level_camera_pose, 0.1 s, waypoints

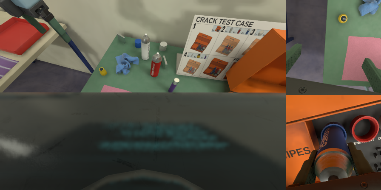R 671 384 93, 1 100 2, 96 -1 -28, 51. L -319 220 338, 4 100 7, 91 0 -42, 110. Base. Head 0 66. Camera 520, 0 91 41, 100 0 0
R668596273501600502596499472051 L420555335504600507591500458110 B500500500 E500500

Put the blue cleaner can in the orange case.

R668601273501600502596499472041 L420555335503600507591500459110 E501499
